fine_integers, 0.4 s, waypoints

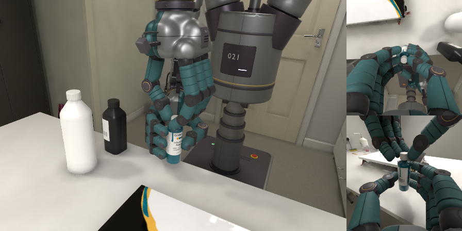R 803 3 868, 90 42 -8, 42 -91 1, 31, tips 0 -31 231, 37 27 234, 0 28 234, -37 29 234. L 812 4 954, 0 7 -100, -10 -99 -7, 19, tips 0 24 231, 37 -20 234, 0 -23 235, -37 -21 233. Camera 1301 235 1199, -82 -39 -42, -46 89 6
80345,254,86797,-20715,-4706,-19141,3097,0,-3100,23094,3685,2746,23388,0,2828,23425,-3685,2857,23427,81220,396,95386,-30697,1512,-6,1879,0,2365,23122,3685,-2036,23361,0,-2344,23501,-3685,-2070,23346

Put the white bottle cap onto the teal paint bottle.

80314,208,87036,-20650,-4645,-19194,1606,0,-693,22121,3685,1559,23001,0,1406,22946,-3685,1558,22971,81164,418,95575,-30699,1521,76,401,0,1872,23029,3685,-2019,23423,0,-1765,23322,-3685,-2049,23358
